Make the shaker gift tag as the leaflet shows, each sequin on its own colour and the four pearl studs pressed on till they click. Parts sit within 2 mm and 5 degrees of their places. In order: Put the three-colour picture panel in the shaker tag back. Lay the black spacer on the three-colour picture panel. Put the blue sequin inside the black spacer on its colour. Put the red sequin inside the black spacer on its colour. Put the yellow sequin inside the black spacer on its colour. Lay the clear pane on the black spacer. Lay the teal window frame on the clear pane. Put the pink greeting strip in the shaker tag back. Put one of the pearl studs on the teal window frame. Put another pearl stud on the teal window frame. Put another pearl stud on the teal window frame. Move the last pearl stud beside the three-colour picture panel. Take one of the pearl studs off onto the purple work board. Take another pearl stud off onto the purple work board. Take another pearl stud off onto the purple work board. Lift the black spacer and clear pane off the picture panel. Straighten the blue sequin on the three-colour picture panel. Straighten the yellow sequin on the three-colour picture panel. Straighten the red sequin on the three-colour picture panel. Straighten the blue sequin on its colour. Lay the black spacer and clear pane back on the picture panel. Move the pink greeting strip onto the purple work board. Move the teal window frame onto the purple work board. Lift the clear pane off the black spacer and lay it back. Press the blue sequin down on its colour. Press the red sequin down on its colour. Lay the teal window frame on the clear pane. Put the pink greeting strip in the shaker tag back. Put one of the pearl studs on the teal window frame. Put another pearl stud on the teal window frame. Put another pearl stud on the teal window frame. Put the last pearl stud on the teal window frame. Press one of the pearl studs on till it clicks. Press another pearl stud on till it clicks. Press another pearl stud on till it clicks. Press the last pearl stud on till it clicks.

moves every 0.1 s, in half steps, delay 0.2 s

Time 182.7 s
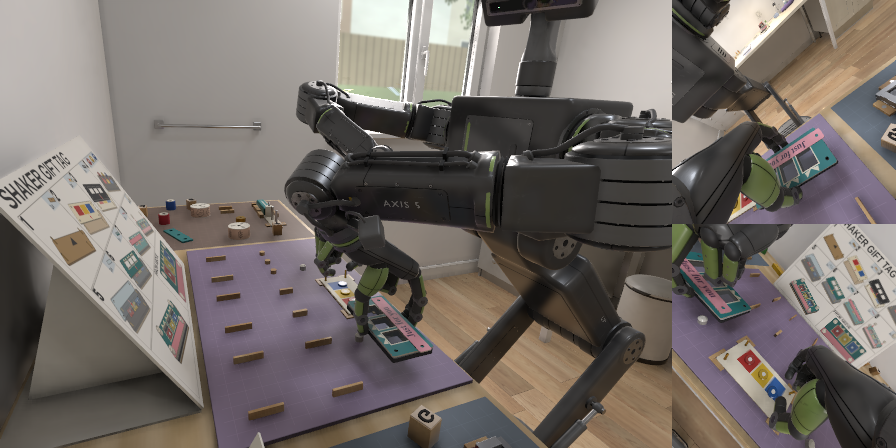C518 R505577417499600501422500438015t517526607i517568608m507543574r490540566l479539559e488502495 L520572369499600500408499461055t515489624i524419625m506419625r490457556l478458551e562514333

R509526503
R504516501l501500500
R501510501
R501506501
hold
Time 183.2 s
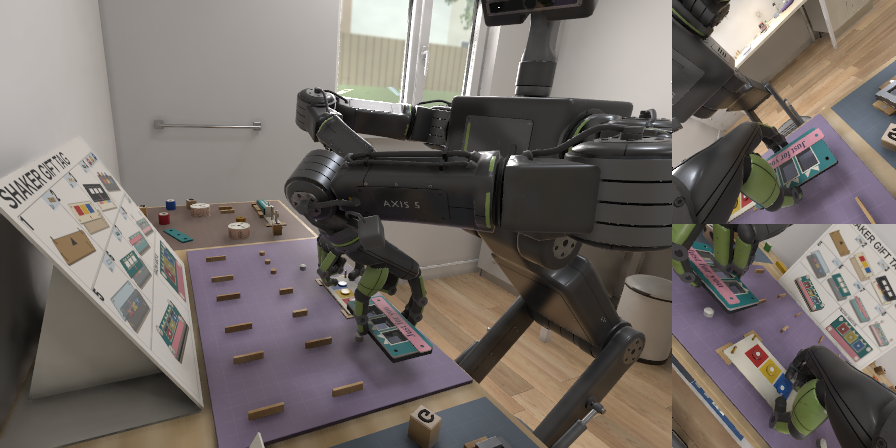C518 R506582417499600501422500437015t517526607i517568608m507543574r490540566l479539560e487505494 L520572369499600500408499461055t515489624i524419625m506419625r490457556l478458551e562514333

hold
Rt500505500i500495500
hold
Ri501495500
Ri501495500
Ri501495500
